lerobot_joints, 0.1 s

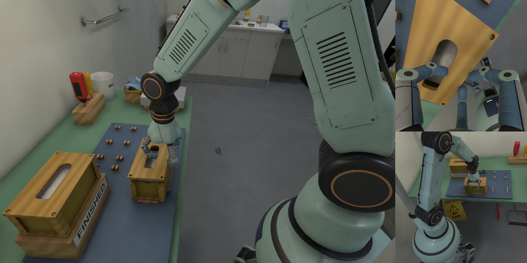R joints -11 21 117 -4 37 157, 399 75 115, -4 -2 -100, -81 -59 4, 36, tips 0 -34 133, 18 13 131, -18 13 131. Torso joints 288. Base. Camera 63 403 572, 46 -66 -59, -78 -61 8
{"j1.pos": -10.8, "j2.pos": 20.9, "j3.pos": 117.4, "j4.pos": -3.5, "j5.pos": 37.0, "j6.pos": 157.3, "grip.pos": 25, "thumb_x.pos": 0.0, "thumb_y.pos": -34.1, "thumb_z.pos": 133.5, "index_x.pos": 18.0, "index_y.pos": 13.1, "index_z.pos": 130.8, "middle_x.pos": -17.6, "middle_y.pos": 13.1, "middle_z.pos": 130.8, "t1.pos": 288.0, "forward.pos": 0.0, "left.pos": 0.0, "turn_left.pos": 0.0}

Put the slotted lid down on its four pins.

{"j1.pos": -10.9, "j2.pos": 21.4, "j3.pos": 117.6, "j4.pos": -3.7, "j5.pos": 36.4, "j6.pos": 157.4, "grip.pos": 15, "thumb_x.pos": 0.0, "thumb_y.pos": -22.5, "thumb_z.pos": 128.6, "index_x.pos": 17.9, "index_y.pos": 4.4, "index_z.pos": 128.0, "middle_x.pos": -17.5, "middle_y.pos": 4.5, "middle_z.pos": 128.6, "t1.pos": 288.1, "forward.pos": -0.1, "left.pos": 0.0, "turn_left.pos": 0.0}
